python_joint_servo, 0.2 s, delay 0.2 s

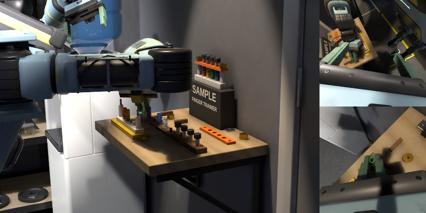R joints 119 20 -95 112 -118 55 43, 477 79 34, 33 53 -78, 85 -53 0, 13. L joints 95 63 -28 123 -43 86 -61, 341 198 259, -16 -77 -61, -80 47 -38, 110. Torso joints 379. Camera -46 -1386 443, 35 90 -25, 93 -37 -2
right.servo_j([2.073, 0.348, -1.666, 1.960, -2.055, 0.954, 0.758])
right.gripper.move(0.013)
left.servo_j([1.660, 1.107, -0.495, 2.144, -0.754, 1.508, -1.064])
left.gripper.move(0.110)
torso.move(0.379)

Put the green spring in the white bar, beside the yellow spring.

right.servo_j([2.169, 0.416, -1.624, 2.033, -1.906, 0.966, 0.668])
right.gripper.move(0.000)
left.servo_j([1.662, 1.105, -0.496, 2.143, -0.754, 1.509, -1.063])
